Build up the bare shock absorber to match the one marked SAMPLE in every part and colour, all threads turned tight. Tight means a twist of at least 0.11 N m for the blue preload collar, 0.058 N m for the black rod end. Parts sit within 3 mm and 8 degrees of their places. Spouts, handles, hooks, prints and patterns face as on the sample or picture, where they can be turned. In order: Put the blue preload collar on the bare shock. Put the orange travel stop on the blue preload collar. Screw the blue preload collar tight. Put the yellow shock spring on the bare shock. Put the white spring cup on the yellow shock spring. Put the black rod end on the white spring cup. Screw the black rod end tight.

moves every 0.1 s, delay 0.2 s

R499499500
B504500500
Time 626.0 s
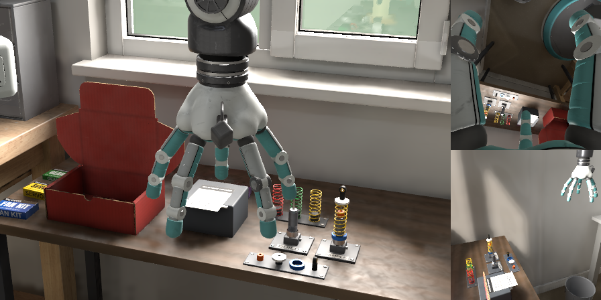C521 R500586432500600500441500581158t500410647i585472647m553573647r447573647l415472647e441444453

B513500500
B526501500
B536501500
B541501500
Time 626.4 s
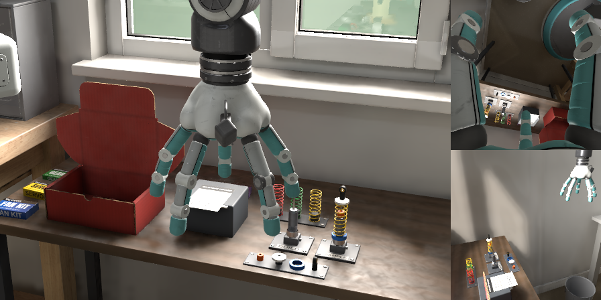C521 R502586434500600500441500581158t500410647i585472647m553573647r447573647l415472647e442444455

B542500500
B537500500
B528501500
B516501500
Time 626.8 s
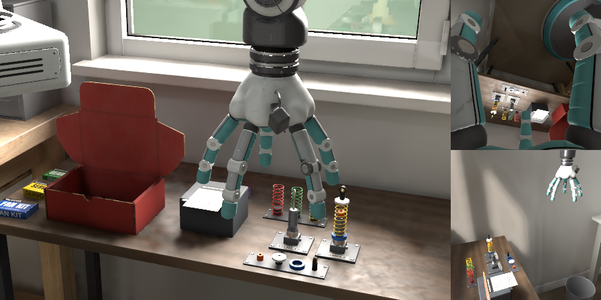C521 R519587447500600500441500581158t500410647i585472647m553573647r447573647l415472647e459444467

hold
hold
hold
hold
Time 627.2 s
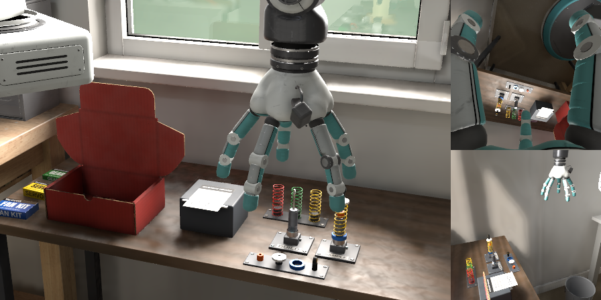C521 R522586449500600500441500581158t500410647i585472647m553573647r447573647l415472647e462443470

hold
hold
hold
hold
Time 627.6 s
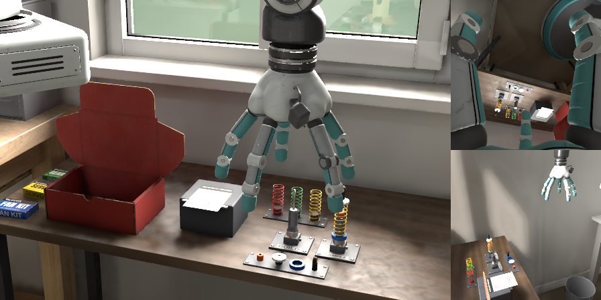C521 R522586449500600500441500581158t500410647i585472647m553573647r447573647l415472647e462444470

hold
Ri504499498l496499498
Ri512496494l488496494
Ri513496493l487496493
Ri517495490l483495490
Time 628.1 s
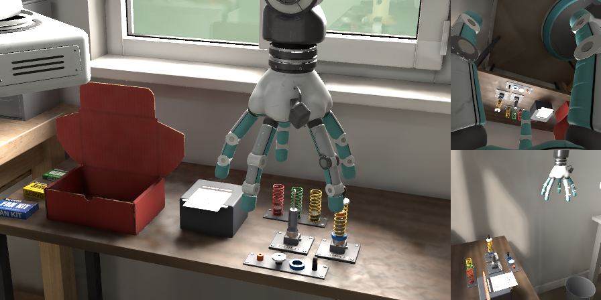C521 R522586449500600500441500581158t500410647i588472646m553573647r447573647l412472646e462444470

Ri513496491l487496491
Ri512496491l488496491
Ri508497493l492497493
hold
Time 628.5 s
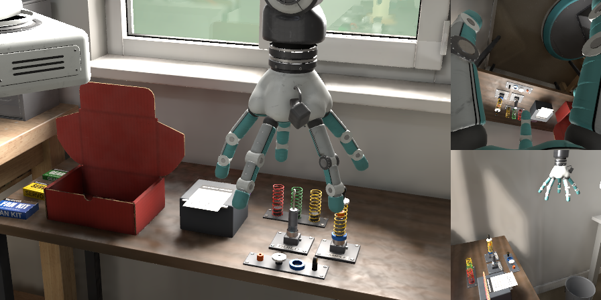C521 R522586449500600500441500581158t500410647i606466635m553573647r447573647l394466635e462444470

Rt500501500m499499500r501499500
R500501505500501500500t500505500m497496500r503496500
R501503510500503500500t500508500m495494500r505494500
R502507517500506500500t500510500m495492500r505492500
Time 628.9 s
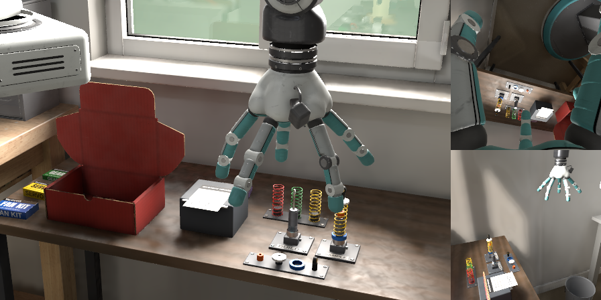C521 R522586449500600500441500581158t500411647i612463630m552572647r448572647l388463630e462444470

R503509523500508500500t500510500m494492500r506492500
R505511529500510500500t500508500m494492500r506492500
R506513533500511499500t500506500m494492500r506492500
R505514535500512500500t500505500m494491500r506491500
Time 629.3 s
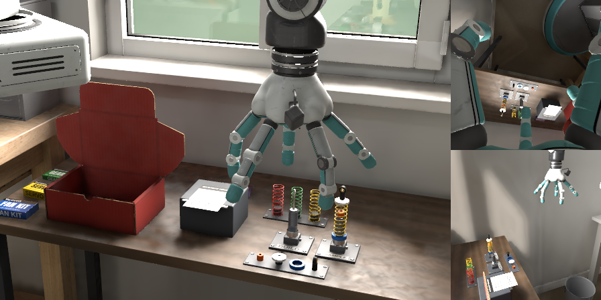C521 R523590457500600500449500586137t500424647i612463629m545562647r455562647l388463629e465445472

R505514535500512500500t500506500m494491500r506491500
R506514535500512499500t500507500m494491500r506491500
R506514535501512499500t500507500m493491500r507491500
R506514535501512500500t500508500m493491500r507491500
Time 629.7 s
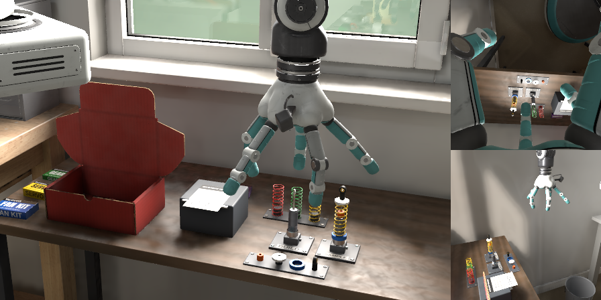C521 R526596473500600499466500594115t500431647i612463629m538551647r462551647l388463629e470448479

R505514535500512500500t500508500m493491500r507491500
R505514535500512500500t500508500m493491500r507491500
R506514534501512499500t500508499m493491495r507491495
R505516533501512499500t500509499m493490491r507490491
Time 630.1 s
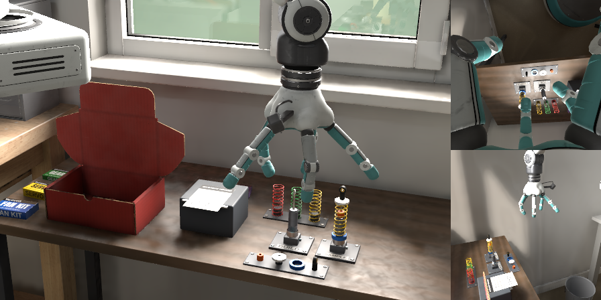C521 R529603488500600499484501599090t500441647i612463629m529541647r471541647l388463629e476452486

R505517533500512500500t500510500m494491488r506491488
R505519532500512500500t500510497m494492490r506492490
R505520531501512500500t500511493
R505522529501512499500t500511490m497496498r503496498
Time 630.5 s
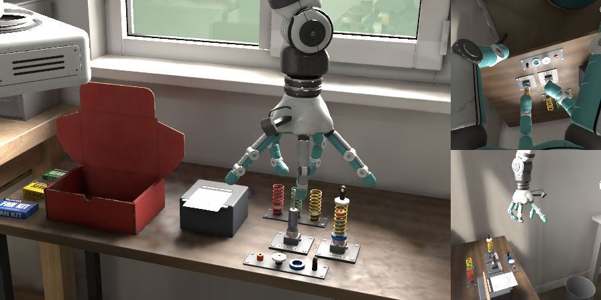C521 R532611503500600499503501600062t500453646i612463629m520528636r480528636l388463629e482458495

R505525527500512499500t500510489m498497499r502497499
R504528525500512500500t500510493m498497500r502497500
R503530522501512500500t500505499m499498499r501498499
R502533517501509499500t500504501i497501503m496494497r504494497l503501503
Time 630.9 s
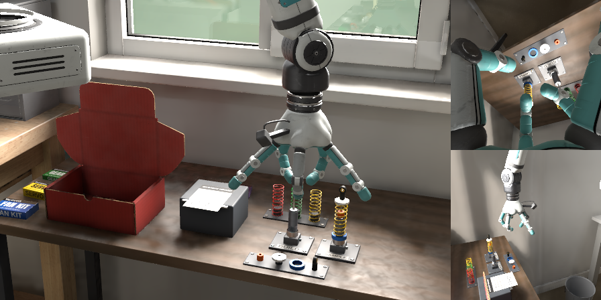C521 R535622516500600499521501598044t500467634i612463629m517523633r483523633l388463629e487467504

R502535512500506499500t500497500i501500500m500499500r500499500l499500500
R501536507t500500498
R500536502t500502499
R499532499t500503499
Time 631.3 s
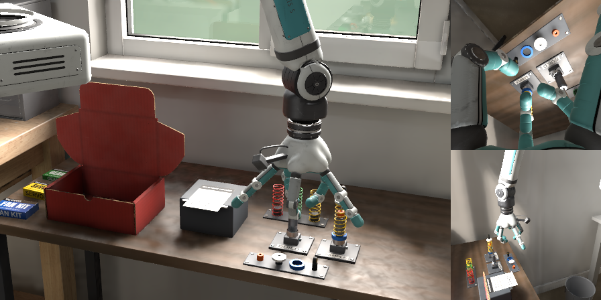C521 R536637523500600499533501594037t500470634i612463630m515520631r485520631l388463630e493480510

R499527499
R499519499m500501500r500501500
R499512499
R499506499
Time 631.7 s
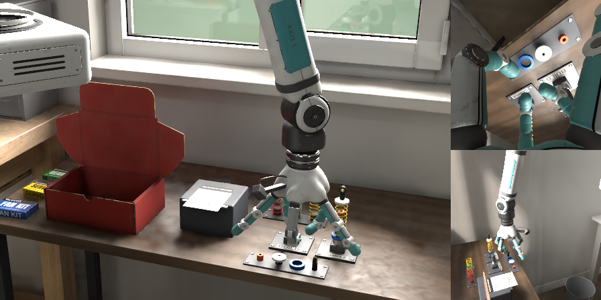C521 R536650524500600499533501594038t500473633i611464631m516521632r484521632l389464631e497493512

hold
R500499500
hold
hold
hold
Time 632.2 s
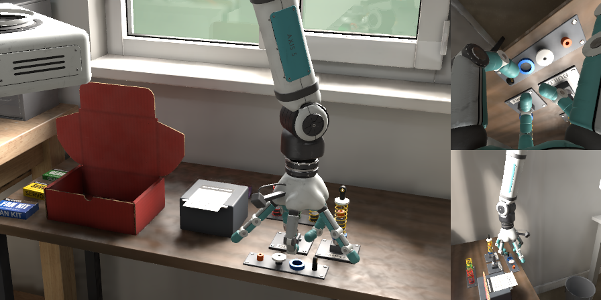C521 R536653524500600499533500594038t500473632i611464631m516522632r484522632l389464631e498496512

R499498499
hold
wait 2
R500508500
R500518500
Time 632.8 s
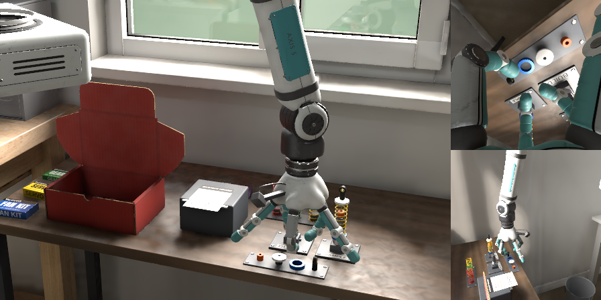C521 R536653524500600499533500594038t500473632i611464631m516522632r484522632l389464631e498496512

R500524500501500500500
R500523500
R499517499
R499511499500500500500
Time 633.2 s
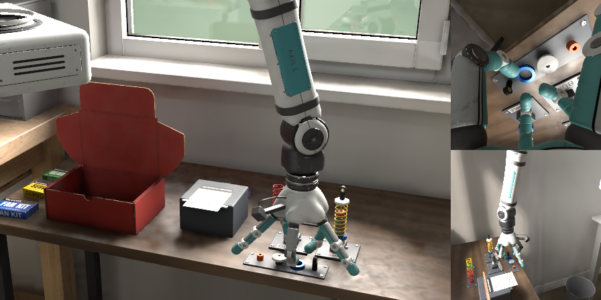C521 R536661524500600500533500594038t500473632i611464631m516522632r484522632l389464631e499502512

hold
hold
R499499500
hold
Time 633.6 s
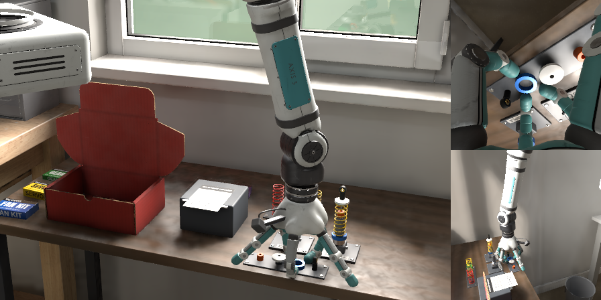C521 R536665524500600500533500594038t500473632i611464631m516522632r484522632l389464631e500508512

Rt500502500m499499500r501499500
Rt500505500m497496500r503496500
Rt500508500m495493500r505493500
Rt500504500m497496500r503496500
Rt500504500m497496500r503496500
Rt500500499m500499499r500499499
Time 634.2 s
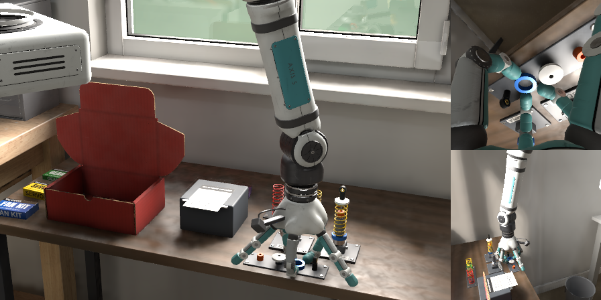C521 R536665524500600500533500594029t500478632i611464631m513519632r487519632l389464631e500508512

Rt500503498i499500501m499498498r502498498l501500501
Rt500504497i495501504m498497497r502497497l505501504
Rt500504497i492502506l508502506
Rt500505497i493502505m497497498r502496498l507502505
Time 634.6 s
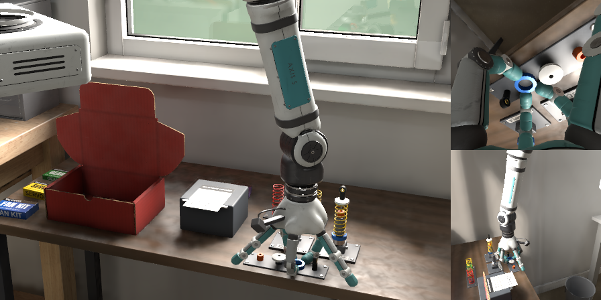C521 R536665524500600500533500594026t500479632i611464631m512517632r488517632l389464631e500508512

Ri494502505l506502505
Rt500504498i494502504l506502504
Ri494502504l506502504
R499499499
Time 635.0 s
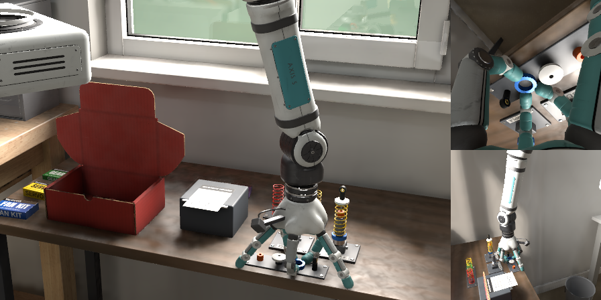C521 R536665524500600500533500594026t500479632i603466637m512517632r487517632l397466637e500508512

R499494499i494502504r503496497l506502504
R499487500
R500477500500499500500i495502503l506502503
R500470499500497500500
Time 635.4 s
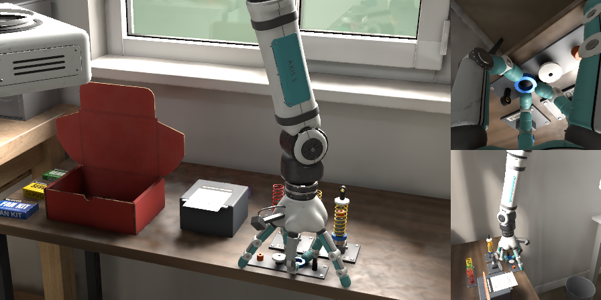C521 R536663524500600500533500594026t500479632i597468641m512517632r488517632l403468641e500507512

R499469499500492500500
R499471499500486500500i498501501l504501502
R500472500500483500500
R499472500500483501500
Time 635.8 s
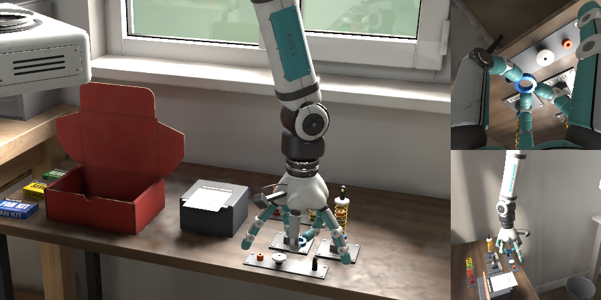C521 R536651524500600500524500597026t500479632i594470643m512517632r488517632l408470643e498496512

R499471501500483501500i498501501
R500471503500483500500
R499472505500483500500
R499473508500483500500i498500501m498496498
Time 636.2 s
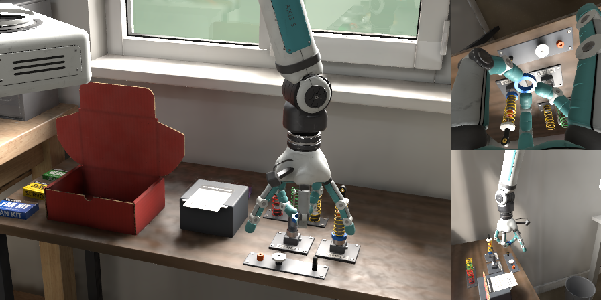C521 R536639524500600500498500600026t500479632i592470644m512517632r488517632l411471645e495485511

R499475512500483500500
R499478515500484500500
R499483519500484500500
R499488524500483500500
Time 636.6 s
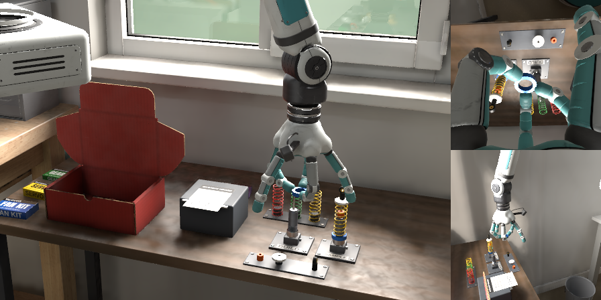C521 R536627530500600500470500595025t500479632i590471645m512516632r488517632l411471645e489475513

R499494526500483500500
R499499526500484501500
R499507524501485500500
R499515520501488500500
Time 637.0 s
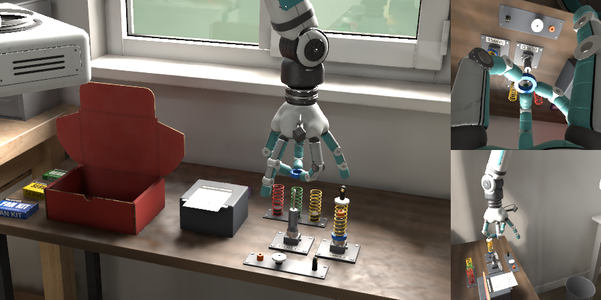C521 R536624539500600500449500586025t500479632i590471645m512516632r488517632l411471645e487474517

R499517513500494500500
R500516505
R499509501
R499502499
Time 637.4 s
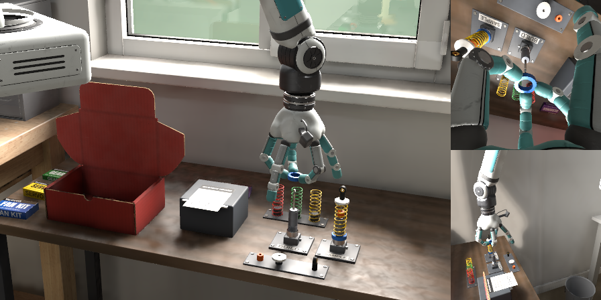C521 R536630547500600500437500578025t500479632i590471645m512516632r488517632l411471645e488480522

hold
hold
R500507499
R500516499
